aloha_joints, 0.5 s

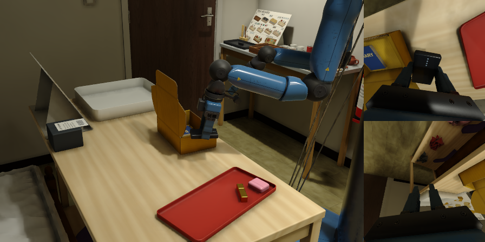R joints -25 -13 112 -16 -65 27, 468 -97 121, 62 1 -78, -1 100 0, 26. L joints 18 1 105 -1 -94 5, 463 346 111, 19 8 -98, -39 92 1, 55. Torso joints 757. Base. Camera 138 1472 663, 31 -86 -40, -94 -34 0
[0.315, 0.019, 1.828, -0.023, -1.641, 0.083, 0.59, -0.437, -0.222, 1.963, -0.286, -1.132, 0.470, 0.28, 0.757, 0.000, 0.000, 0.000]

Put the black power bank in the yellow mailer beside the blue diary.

[0.023, 0.189, 1.594, -0.136, -1.622, 0.690, 0.48, -0.437, -0.223, 1.964, -0.286, -1.132, 0.469, 0.28, 0.757, 0.000, 0.000, 0.000]
